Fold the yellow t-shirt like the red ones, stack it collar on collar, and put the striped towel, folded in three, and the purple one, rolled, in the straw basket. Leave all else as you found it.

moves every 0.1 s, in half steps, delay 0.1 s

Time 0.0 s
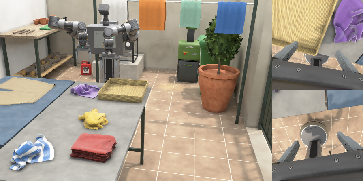C522 R380681903500600500400500510110e321598900 L445682840500600500400500510110e493599877

hold
E509498
E533493
E567486
E602479
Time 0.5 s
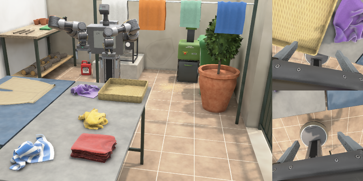C522 R380681903500600500400500510110e321598900 L445682840500600500400500510110e493599877

E626474
E637471
E631472
E609477
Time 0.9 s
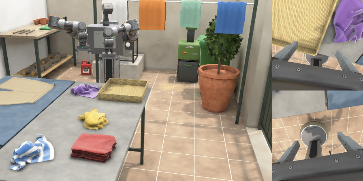C522 R380681903500600500400500510110e321598900 L445682840500600500400500510110e493599877

E575484
hold
hold
hold
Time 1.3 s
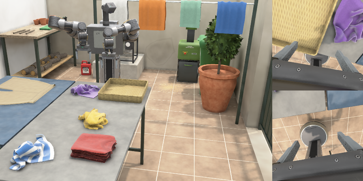C522 R380681903500600500400500510110e321598900 L445682840500600500400500510110e493599877

hold
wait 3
B500500502
B500500507
B500500515
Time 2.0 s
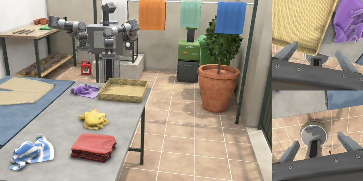C522 R381681903500600500400500510110e322598899 L445682840500600500400500510110e494599877

B500500523
L503500500 B500500530
R503500500 B500500537
L503500500 B500500544
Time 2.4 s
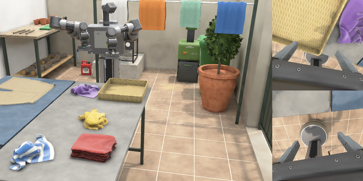C522 R387681900500600500400500503110e329598891 L455682842500600500400500502110e502599883

B500500550
B500500556
R503498500 B500500561
L501500502 B500500567
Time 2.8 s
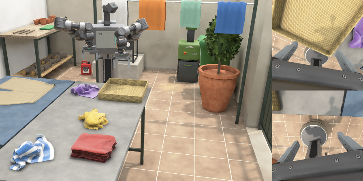C522 R400681895500600500401500487110e346598876 L477682848500600500401500487110e518599896

B500500572
L504498503 B500500575
R500500500 B500500580
B500500582
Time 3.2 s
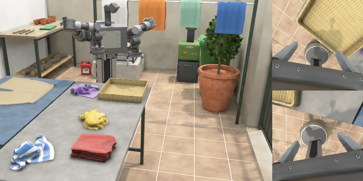C522 R421681891500600500406500467110e372598861 L506682861500600500406500467110e536599918

B500500585
R501500502 B500500587
B500500589
B500500589
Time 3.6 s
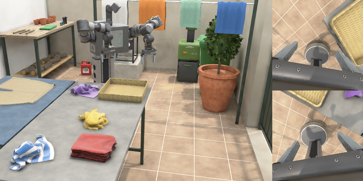C522 R445681892500600500417500445110e405598851 L534682884500600500417500445110e550599947

B500500589
B500500587
B500500584
L498500500 B500500583
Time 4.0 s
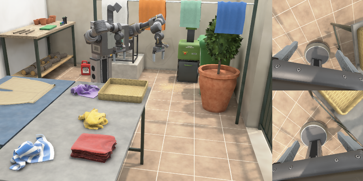C522 R468681900500600500433500426110e440598850 L557682915500600500433500426110e557599979

B500500579
B500500577
B500500572
B500500569
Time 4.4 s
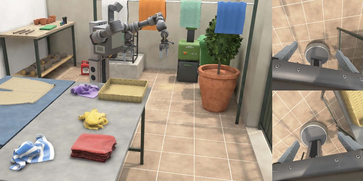C522 R487681911500600500452500412110e470598856 L570682946500600500452500412110e555599999

B500500564
B500500556
B500500551
L499500497 B500500544
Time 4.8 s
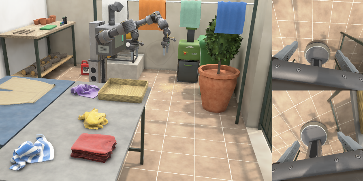C522 R500681923500600500468500405110e492598865 L575682972500600500468500405110e550599999

B500500537
R499500497 B500500530
B500500523
L500498497 B500500516
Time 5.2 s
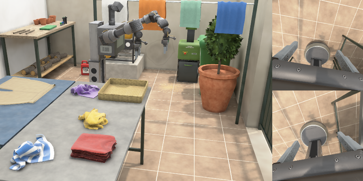C522 R506681931500600500478500402110e503598872 L576682987500600500478500402110e546599999

R498500499 L498498496 B500500508
B503500502
B511500500
B521500499
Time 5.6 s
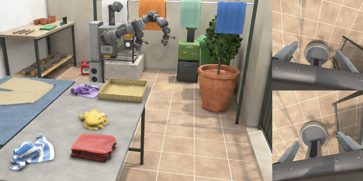C522 R507681932500600500480500402110e506598872 L577682990500600500480500402110e547599999

B532500500
R506502499 B543500500
B552500500
B559500499
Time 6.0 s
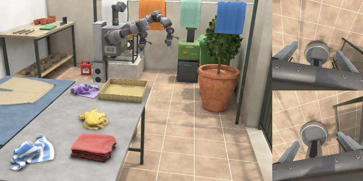C522 R521681929500600500480500402110e522598869 L591682987500600500480500402110e563599999

L503502500 B564500500
B567500500
B570500500
B570500500
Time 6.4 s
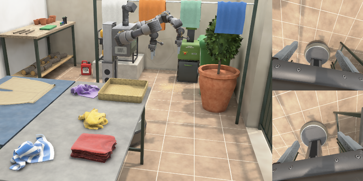C522 R548681924500600500480500402110e549598863 L618682981500600500480500402110e590599999

B568500500
B565500500
B561500500
B553500500
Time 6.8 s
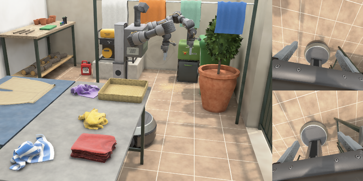C522 R576681918500600500480500402110e576598858 L645682976500600500480500402110e617599999

B545500500
B535500500
B526500500
B514500500
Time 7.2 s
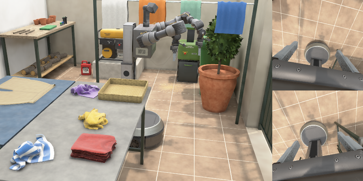C522 R594681915500600500480500402110e592598855 L663682972500600500480500402110e632599999

B506500499
B505500495
B510500489
B516500481
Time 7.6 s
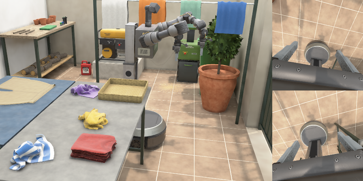C522 R596681914500600500479500402110e593598853 L665681971500600500479500402110e636599999

B523499474
L505504496 B529499467
L501500496 B535499463
R499500497 B539499458
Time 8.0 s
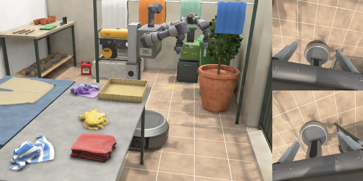C522 R601681905500600500472500404110e594598844 L676682956500600500472500404110e651599999

B545498450
L502502497 B549497445
B555497440
B558497437
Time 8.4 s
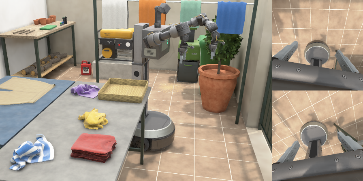C522 R609681888500600500458500409110e592598828 L690682927500600500458500409110e675599980

B562496433
B566495426
L499500497 B569495424
B571495424
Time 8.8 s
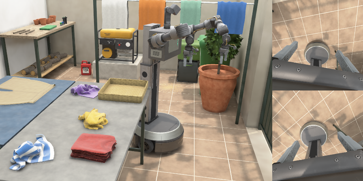C522 R616681863500600500440500420110e587598807 L703682885500600500440500420110e700599939

B573495422
R498500500 B574494419
B576494416
B577494416
